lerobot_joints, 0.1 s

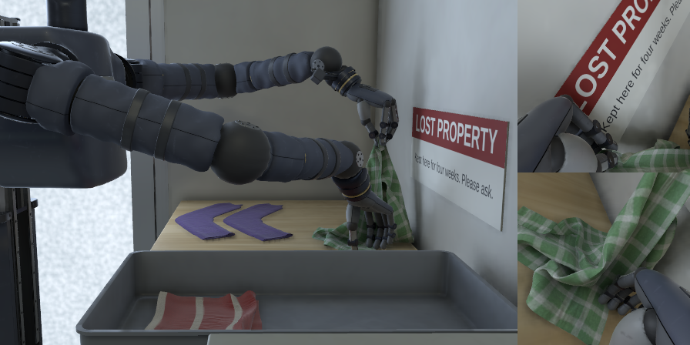R joints 72 0 -87 58 67 -46 10, 610 142 14, 0 0 -100, 62 79 0, 52, tips 15 13 124, 21 80 125, 4 81 125, -13 81 122, -27 82 110. L joints 90 55 -83 92 76 -52 12, 659 261 228, 21 1 -98, -87 45 -19, 0, tips 16 -37 125, 22 -49 125, 3 -45 124, -12 -47 122, -27 -49 109. Torso joints 654. Base. Camera 473 -1061 355, -7 99 -15, 100 7 0
{"right_j1.pos": 71.7, "right_j2.pos": -0.3, "right_j3.pos": -86.8, "right_j4.pos": 58.3, "right_j5.pos": 66.7, "right_j6.pos": -46.5, "right_j7.pos": 10.1, "right_grip.pos": 54, "right_thumb_x.pos": 14.8, "right_thumb_y.pos": 13.3, "right_thumb_z.pos": 124.4, "right_index_x.pos": 21.0, "right_index_y.pos": 79.9, "right_index_z.pos": 125.1, "right_middle_x.pos": 4.2, "right_middle_y.pos": 80.6, "right_middle_z.pos": 124.7, "right_ring_x.pos": -12.6, "right_ring_y.pos": 81.0, "right_ring_z.pos": 121.7, "right_little_x.pos": -27.2, "right_little_y.pos": 82.4, "right_little_z.pos": 109.6, "left_j1.pos": 90.4, "left_j2.pos": 55.4, "left_j3.pos": -82.6, "left_j4.pos": 91.7, "left_j5.pos": 75.7, "left_j6.pos": -51.7, "left_j7.pos": 12.0, "left_grip.pos": 0, "left_thumb_x.pos": 15.5, "left_thumb_y.pos": -36.9, "left_thumb_z.pos": 124.7, "left_index_x.pos": 22.1, "left_index_y.pos": -48.5, "left_index_z.pos": 125.1, "left_middle_x.pos": 2.7, "left_middle_y.pos": -45.4, "left_middle_z.pos": 124.3, "left_ring_x.pos": -12.2, "left_ring_y.pos": -47.1, "left_ring_z.pos": 121.5, "left_little_x.pos": -27.1, "left_little_y.pos": -48.6, "left_little_z.pos": 109.5, "t1.pos": 653.8, "forward.pos": 0.0, "left.pos": 0.0, "turn_left.pos": 0.0}

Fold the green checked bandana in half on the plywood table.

{"right_j1.pos": 71.4, "right_j2.pos": -0.5, "right_j3.pos": -86.8, "right_j4.pos": 57.7, "right_j5.pos": 66.7, "right_j6.pos": -46.4, "right_j7.pos": 9.7, "right_grip.pos": 54, "right_thumb_x.pos": 15.0, "right_thumb_y.pos": 13.7, "right_thumb_z.pos": 124.4, "right_index_x.pos": 21.1, "right_index_y.pos": 80.7, "right_index_z.pos": 125.3, "right_middle_x.pos": 4.2, "right_middle_y.pos": 80.6, "right_middle_z.pos": 125.7, "right_ring_x.pos": -12.6, "right_ring_y.pos": 81.2, "right_ring_z.pos": 121.7, "right_little_x.pos": -27.2, "right_little_y.pos": 82.6, "right_little_z.pos": 109.5, "left_j1.pos": 90.4, "left_j2.pos": 55.2, "left_j3.pos": -82.6, "left_j4.pos": 91.3, "left_j5.pos": 75.8, "left_j6.pos": -51.7, "left_j7.pos": 11.8, "left_grip.pos": 0, "left_thumb_x.pos": 18.9, "left_thumb_y.pos": -68.8, "left_thumb_z.pos": 109.8, "left_index_x.pos": 18.6, "left_index_y.pos": -31.3, "left_index_z.pos": 117.0, "left_middle_x.pos": 4.7, "left_middle_y.pos": -38.7, "left_middle_z.pos": 120.3, "left_ring_x.pos": -12.2, "left_ring_y.pos": -47.1, "left_ring_z.pos": 121.6, "left_little_x.pos": -27.0, "left_little_y.pos": -48.5, "left_little_z.pos": 109.5, "t1.pos": 653.6, "forward.pos": 0.0, "left.pos": 0.0, "turn_left.pos": 0.0}
